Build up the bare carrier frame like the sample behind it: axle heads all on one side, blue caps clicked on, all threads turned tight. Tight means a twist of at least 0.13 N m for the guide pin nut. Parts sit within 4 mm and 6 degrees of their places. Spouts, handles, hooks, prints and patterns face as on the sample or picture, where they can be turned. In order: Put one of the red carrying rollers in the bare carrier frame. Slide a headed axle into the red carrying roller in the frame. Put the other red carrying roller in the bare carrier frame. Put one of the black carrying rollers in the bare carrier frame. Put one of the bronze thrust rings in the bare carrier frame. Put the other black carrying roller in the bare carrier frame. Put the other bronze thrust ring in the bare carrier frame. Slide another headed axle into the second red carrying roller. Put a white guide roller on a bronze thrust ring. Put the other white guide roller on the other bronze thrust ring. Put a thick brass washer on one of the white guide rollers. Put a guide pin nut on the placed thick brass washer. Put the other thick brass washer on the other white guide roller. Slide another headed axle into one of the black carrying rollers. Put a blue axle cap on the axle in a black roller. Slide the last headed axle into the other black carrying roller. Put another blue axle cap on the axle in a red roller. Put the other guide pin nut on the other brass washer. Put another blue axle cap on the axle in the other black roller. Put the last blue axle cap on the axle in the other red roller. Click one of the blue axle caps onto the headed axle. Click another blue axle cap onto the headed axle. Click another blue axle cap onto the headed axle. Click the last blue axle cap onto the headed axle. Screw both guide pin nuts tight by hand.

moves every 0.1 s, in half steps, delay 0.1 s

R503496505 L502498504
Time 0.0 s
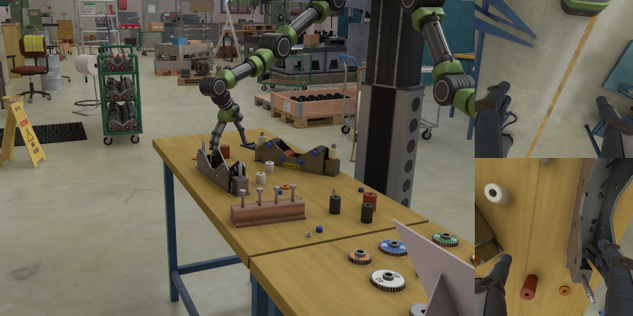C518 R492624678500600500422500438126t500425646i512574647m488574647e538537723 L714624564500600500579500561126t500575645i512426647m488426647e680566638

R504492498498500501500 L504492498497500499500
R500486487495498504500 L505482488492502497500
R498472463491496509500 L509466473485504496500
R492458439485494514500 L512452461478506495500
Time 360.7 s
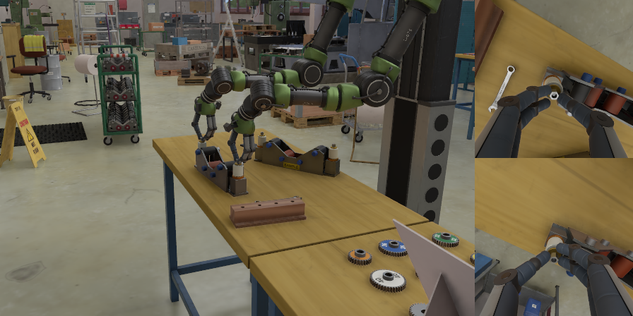C518 R467620689491600498581506442008t500486645i512511647m488512647e568561707 L502619619490599500432493573008t500514645i512488647m488489647e606561613

R503498501500490500500t500499500i500495500m500499500 Lt500501500i500500499m500505500
R504500498500502500500t500501500i500497500m500498500 L502500499500498500500t500498499i500501499m500501499
R505500497497540499500t500504498i500498499m500496498 L504500498496540502500t500494498i500503498m500502498
R505500496493582499500t500509497i500497498m500494498 L505498496492584502500t500491497i500506499m500503498
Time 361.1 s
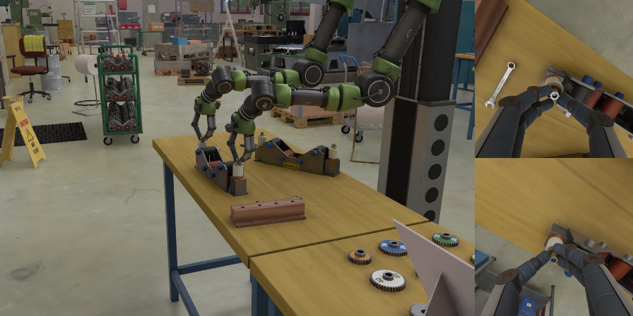C518 R467619689492600498584506446005t500486646i512507647m488511647e569562708 L502619619490599500427493568006t500514646i512489646m488493647e607562614

R505498496490616498500t500511496i500496497m500493497 L504498494487618502500t500493498i500505499
R504498494490630498500t500509496i500497498 L503498492487632502500t500495498m500501500
R504498494490636498500m500493497 L503498492487636500500t500495498i500506498
R503496492489636496500m500492497 L503496492488636499500t500494498m500501500
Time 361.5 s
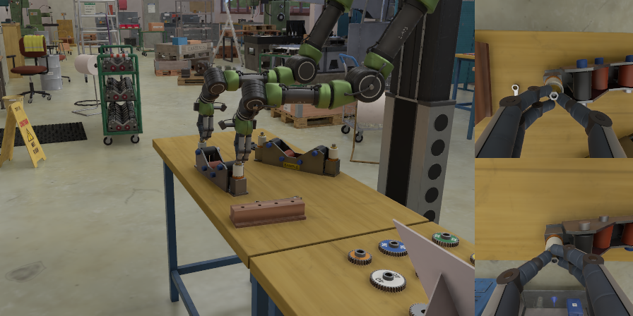C518 R468620688491600497537500407001t500489645i512503644m488511647e562558704 L502620618489599499482499598003t500512645i512489647m488496645e599558612

R501496493489636496500 L500496491487636500500t500493497i500507497m500502499
R499496494489636496500 L498496492488636499500t500492497
R497496495489636496500 L496496493487638500500
R498496496488636495500 L497496495486638498500
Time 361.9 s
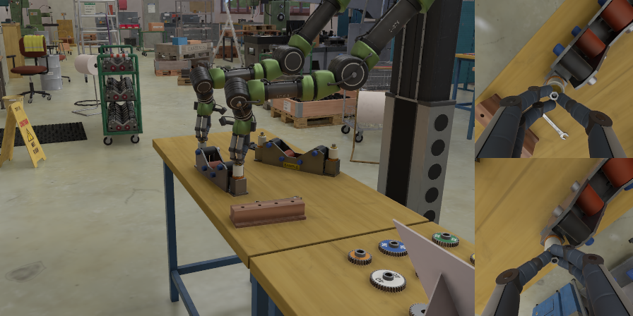C518 R468620687490600497462494408001t500489645i512503644m488511647e549548700 L502620618489599500555507583001t500512645i512490647m488497644e585548611

R496496497488636495500 L496496495486636498500
R496496497488636495500 L496496495484636499500
R496494500487638495500 L495494498484636499500
R496494502487638497500 L496494500485638501500
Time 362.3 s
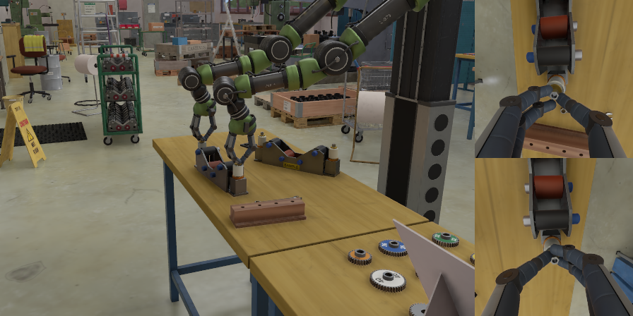C518 R467620686491600499409491459001t500489645i512503644m488511647e537538701 L501620617489599500597511521001t500512645i512490647m488497644e574538614

R496496502487638497500 L496496500485638501500
R497496504487636497500 L496496502485638501500
R498496505486636498500 L496496502483638502500
R498496505486636498500 L497496504483638502500
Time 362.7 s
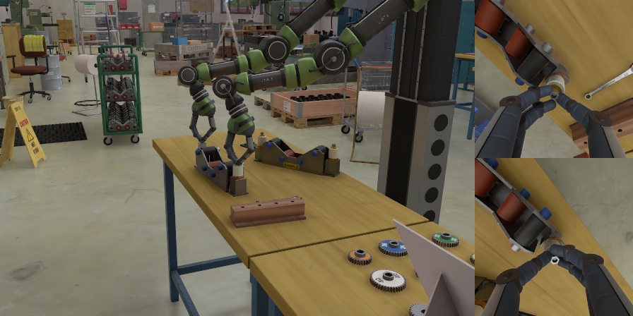C518 R466620686491600499406492534001t500489645i512503644m488511647e537539707 L500620617490599501584510447001t500512645i512490647m488497644e574538620

R499496507486638498500 L498496505483638502500
R499496507486638498500 L500496504484638503500
R502496508486638498500 L501498506484638503500
R504496507486638498500 L503498505484638503500
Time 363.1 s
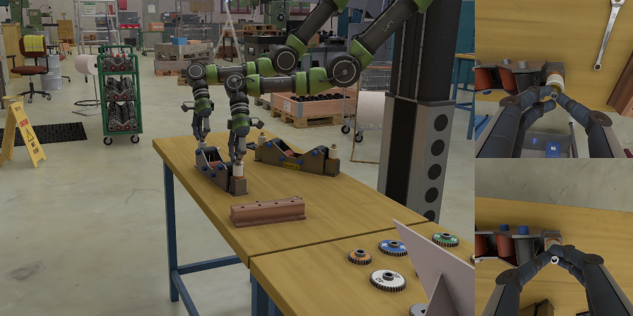C518 R465620687492600499456497590001t500489645i512503644m488511647e546549713 L500620618490600501523503403001t500511645i512489646m488497644e585548624

R506496508487638500500 L504498507484636503500
R505496506487638500500t500508497m500492497 L505498506486636503500
R507496505487636500500 L506498504486636503500
R509498505487636500500 L508498503486636503500
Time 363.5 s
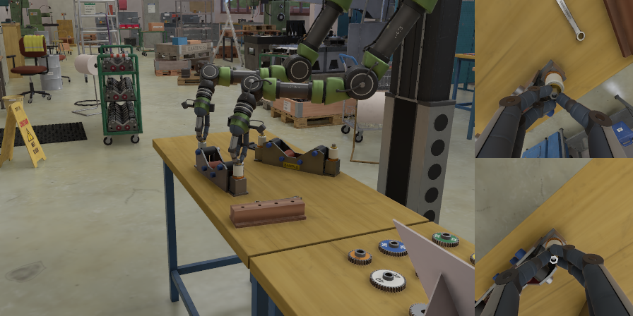C518 R465620688493600499531503595002t500488645i512503644m488510647e560558715 L500619619491600501448496414001t500512645i512490646m488497644e599558623

R509498505487632502500 L508498503487634504500
R508496503489626501500m500493497 L507498501487626504500
R507496501492594502500 L506498499489594505500
R504496500495556503500 L504498498494554505500
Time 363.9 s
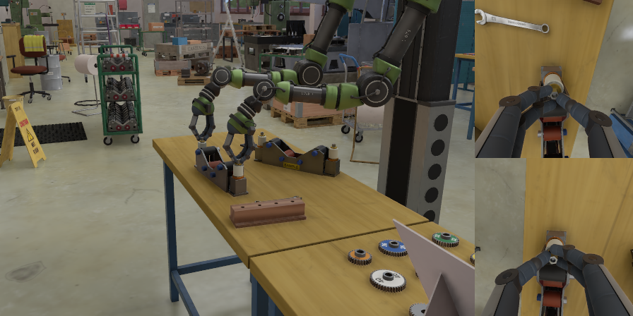C518 R466620689493600498587507550002t500487646i512503644m488509646e570563714 L501619619491600500404491472001t500512645i512489646m488497644e609563620

Lt500495498i500505498m500499500
Lt500498499i500504499m500497501
L502498499500502500500
hold
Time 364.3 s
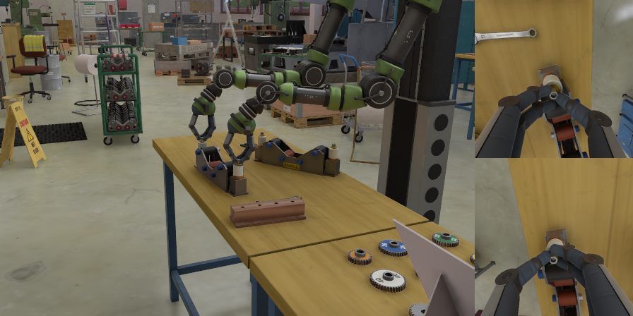C518 R466620689492600498593508535002t500487645i512503644m488509646e573564714 L501619619489599500401489487003t500512645i512489646m488496645e611563618

hold
hold
Rt500506498m500496499 Lt500498499i500503499
Rt500501500m500499500 Lt500499500i500501500
Rt500499500i500501500m500501500 Lt500501500i500499500m500499500
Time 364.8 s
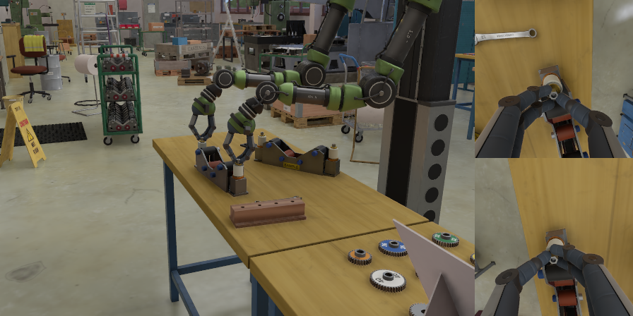C518 R466620689492600498593508535002t500487645i512503644m488510646e573564713 L501619619489599500401489488004t500512645i512488647m488494645e611563618

Rt500497500i500503500m500503500 Lt500503500i500497500m500497500
Rt500497499i500505500m500504499 L504500500t500504500i500496500m500496500
Rt500495500i500510501m500506500 Lt500505500i500495500m500492501
Rt500496500i500510502 Lm500492501
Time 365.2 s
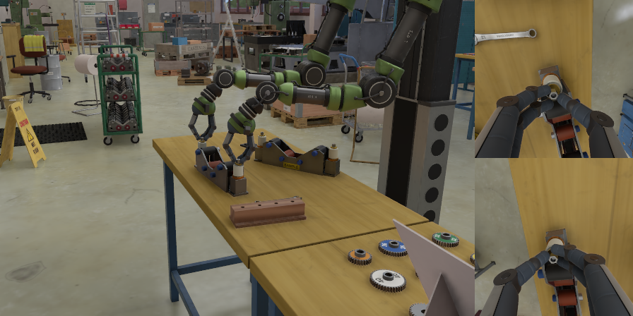C518 R466619689492600498593509535007t500484646i512505644m488512647e573564714 L501619619489599500401489488008t500514645i512486647m488492645e611563618

Rt500498500i500509502 Lm500493501
Rm500502500 Li500499500
Ri500504501 L502498499t500501500m500497501
hold
